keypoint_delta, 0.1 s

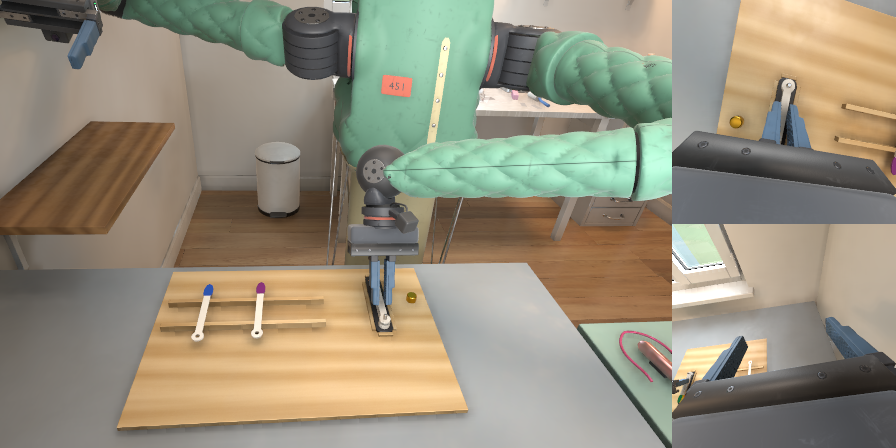R -386 125 571, 4 43 -90, -99 -10 -10, 110. L 102 484 539, 4 89 -46, -100 0 -9, 10. Camera 526, 3 54 84, 100 -5 0

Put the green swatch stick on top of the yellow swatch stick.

R500500500500500500500500500 L500503500509501501489501499
